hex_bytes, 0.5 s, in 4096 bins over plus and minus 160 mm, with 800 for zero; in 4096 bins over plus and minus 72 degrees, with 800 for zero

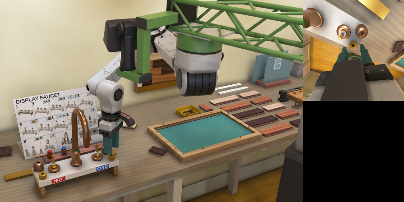R -126 754 1236, 0 100 0, 40 0 92, 41. Base. Camera 1670, 1 41 91, 100 -3 0

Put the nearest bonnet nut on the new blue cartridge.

7FE8048788017FF7C88FA800800800
